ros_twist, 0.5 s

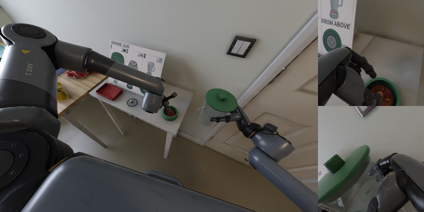R 469 -151 172, 17 95 -25, 99 -17 0, 89, tips 17 -13 121, 28 93 125, 6 91 125, -16 87 121. L 498 74 79, 19 -47 -86, -83 -54 12, 18, tips 17 -22 124, 26 -70 125, 6 -44 75, -13 -40 67. Base. Camera 122 20 576, 58 16 -80, 27 -96 0

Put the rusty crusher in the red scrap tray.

right_twist: {linear: {x: 0.000, y: 0.000, z: 0.000}, angular: {x: 0.00, y: 0.00, z: 0.00}}
right_gripper: {position: 0.074}
right_thumb: {thumb_x: 0.000, thumb_y: -0.002, thumb_z: 0.000}
right_index: {index_x: 0.000, index_y: -0.003, index_z: 0.000}
right_middle: {middle_x: 0.000, middle_y: 0.000, middle_z: 0.000}
right_ring: {ring_x: 0.000, ring_y: 0.000, ring_z: 0.000}
left_twist: {linear: {x: -0.007, y: -0.017, z: -0.075}, angular: {x: 0.01, y: 0.00, z: 0.31}}
left_gripper: {position: 0.018}
left_thumb: {thumb_x: 0.000, thumb_y: 0.000, thumb_z: 0.000}
left_index: {index_x: 0.000, index_y: 0.000, index_z: 0.000}
left_middle: {middle_x: 0.000, middle_y: 0.000, middle_z: 0.000}
left_ring: {ring_x: 0.000, ring_y: 0.000, ring_z: 0.000}
cmd_vel: {linear: {x: 0.000, y: 0.000}, angular: {z: 0.000}}
